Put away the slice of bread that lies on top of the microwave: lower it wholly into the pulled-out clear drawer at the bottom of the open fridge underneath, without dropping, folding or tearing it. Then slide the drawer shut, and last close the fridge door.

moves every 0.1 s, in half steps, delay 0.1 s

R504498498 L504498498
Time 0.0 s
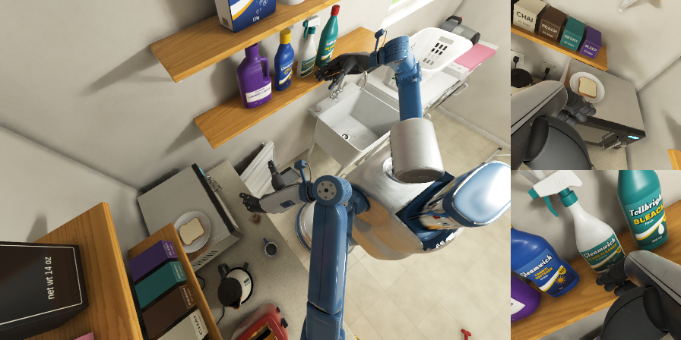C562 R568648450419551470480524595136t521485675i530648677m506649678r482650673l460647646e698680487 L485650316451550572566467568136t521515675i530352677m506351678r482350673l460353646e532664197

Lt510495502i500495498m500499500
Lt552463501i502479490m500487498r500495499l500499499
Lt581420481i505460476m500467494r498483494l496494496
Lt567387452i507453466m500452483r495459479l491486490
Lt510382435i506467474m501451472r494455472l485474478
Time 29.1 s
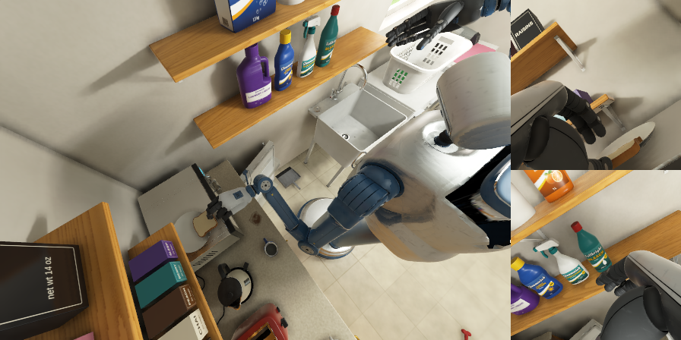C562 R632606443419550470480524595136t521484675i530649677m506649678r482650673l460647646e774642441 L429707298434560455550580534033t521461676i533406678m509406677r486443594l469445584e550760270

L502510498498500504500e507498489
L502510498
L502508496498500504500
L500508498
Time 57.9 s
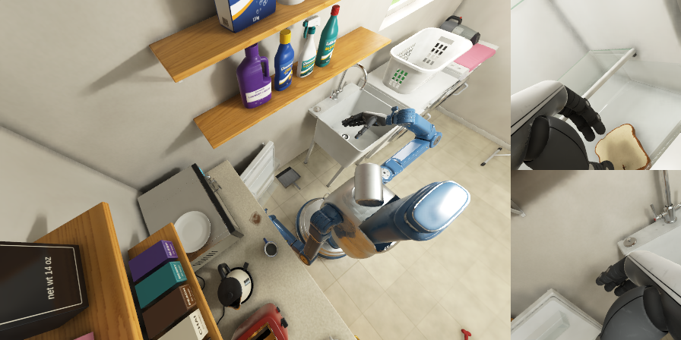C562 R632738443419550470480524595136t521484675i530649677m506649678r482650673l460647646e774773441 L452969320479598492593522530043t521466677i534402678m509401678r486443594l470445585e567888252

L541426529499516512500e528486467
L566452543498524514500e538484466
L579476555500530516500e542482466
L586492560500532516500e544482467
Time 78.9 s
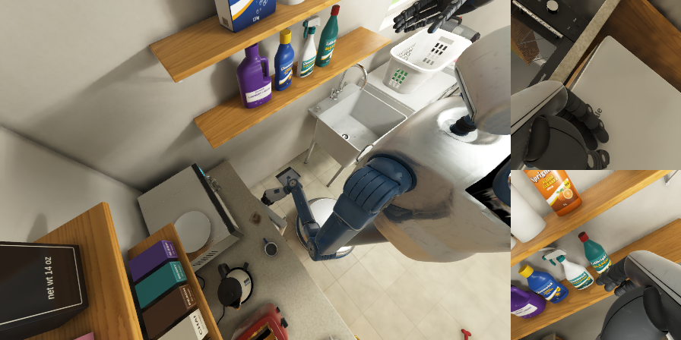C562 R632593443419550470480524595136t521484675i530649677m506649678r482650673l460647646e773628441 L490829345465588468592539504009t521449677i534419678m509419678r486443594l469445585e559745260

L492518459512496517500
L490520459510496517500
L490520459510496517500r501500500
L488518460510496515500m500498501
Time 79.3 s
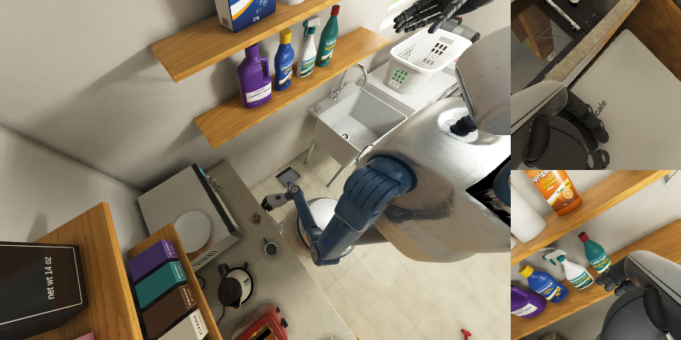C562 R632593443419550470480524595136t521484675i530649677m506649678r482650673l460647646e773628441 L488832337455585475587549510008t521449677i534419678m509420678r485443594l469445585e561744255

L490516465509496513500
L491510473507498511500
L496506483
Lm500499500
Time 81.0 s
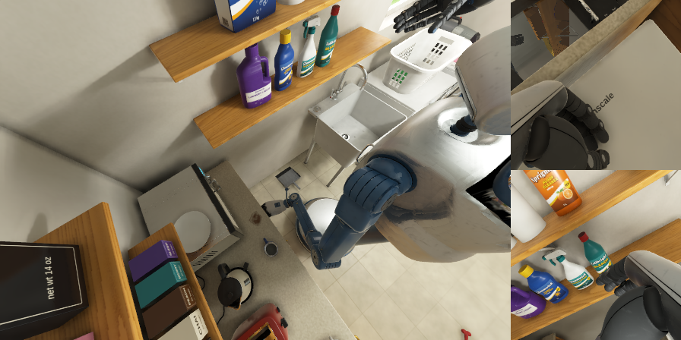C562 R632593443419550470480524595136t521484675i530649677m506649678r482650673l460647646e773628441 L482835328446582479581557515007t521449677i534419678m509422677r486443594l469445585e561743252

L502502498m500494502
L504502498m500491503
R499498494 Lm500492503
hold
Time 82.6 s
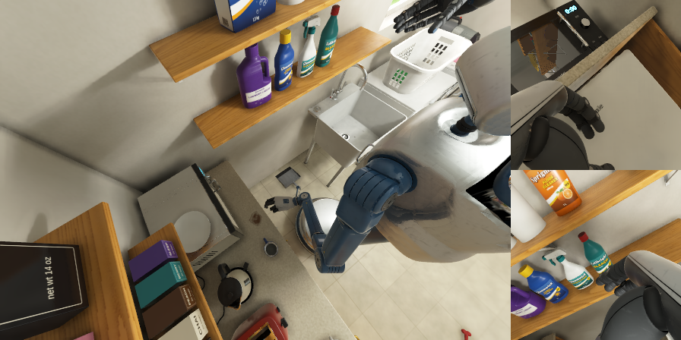C562 R632593443419550470480524595136t521484675i530649677m506649678r482650673l460647646e773629441 L498831339443582489582557501055t521471677i534396678m509395678r486443594l470445585e565741248

hold
hold
hold
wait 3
L500500496
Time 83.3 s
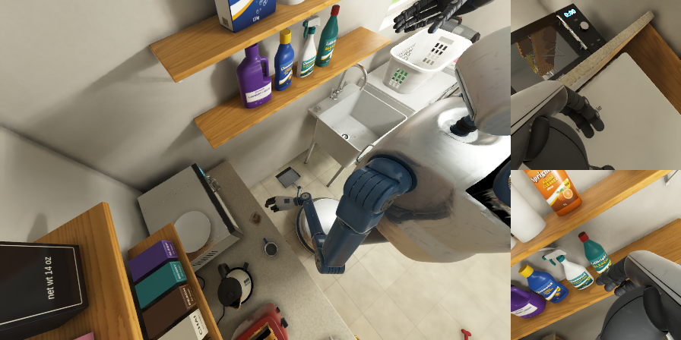C562 R632593443419550470480524595136t521484675i530649677m506649678r482650673l460647646e773629441 L499830339443582490582557500057t521473677i534394678m509394678r486443594l469445585e565741247

hold
hold
hold
hold
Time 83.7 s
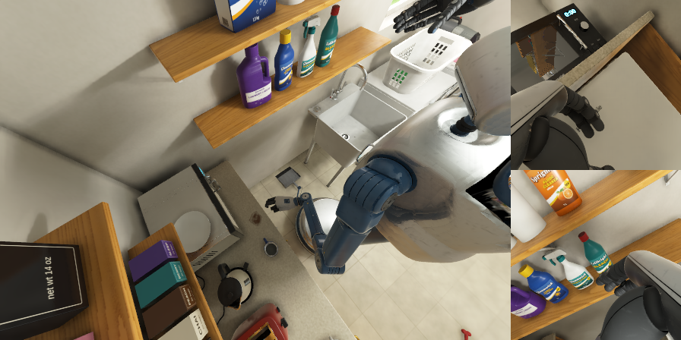C562 R632593443419550470480524595136t521484675i530649677m506649678r482650673l460647646e773629441 L499831339443582490582557500057t521473677i534394678m509394678r486443594l469445585e565741247

hold
hold
hold
hold
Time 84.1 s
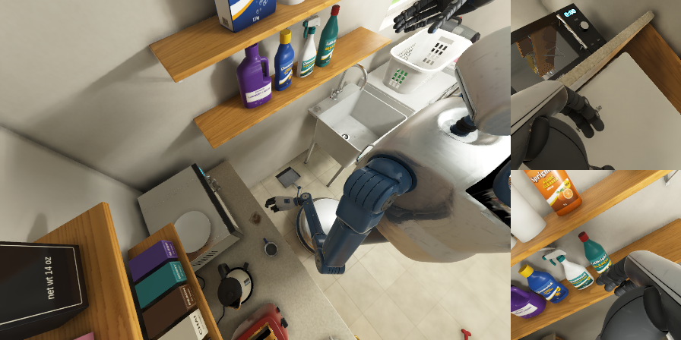C562 R632593443419550470480524595136t521484675i530649677m506649678r482650673l460647646e773629441 L499831339443582490582557500057t521473677i534394678m509394678r486443594l470445585e565741247

hold
hold
hold
hold
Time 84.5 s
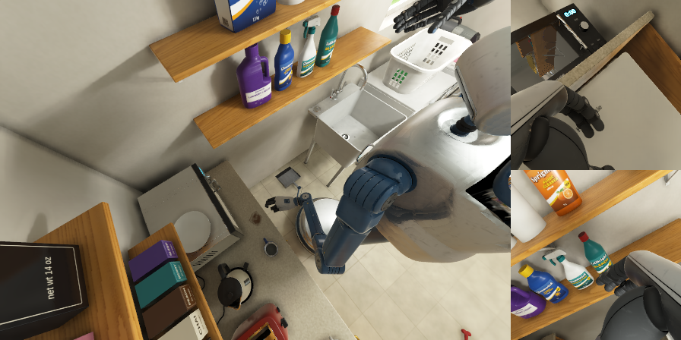C562 R632593443419550470480524595136t521484675i530649677m506649678r482650673l460647646e773629441 L499831339443582490582557500057t521473677i534394678m509394678r486443594l470445585e565741247

done
